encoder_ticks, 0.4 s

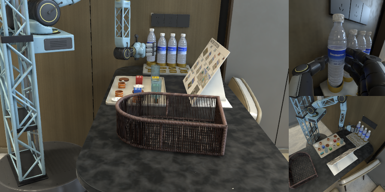R joints -10 61 -6 123 -13 -95 94, 788 130 142, 94 35 0, 35 -94 0, 45, tips 0 -36 175, 30 33 178, 0 33 178, -30 33 178. Torso joints 509. Base. Camera -353 -1631 523, 50 80 -33, 85 -53 2
1935,2743,1979,3447,1897,966,3120,45,0,-36,175,30,33,178,0,33,178,-30,33,178,509,0,0,2048

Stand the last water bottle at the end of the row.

1936,2744,1979,3444,1896,967,3120,31,0,-13,167,30,21,175,0,21,175,-30,20,175,509,0,0,2048
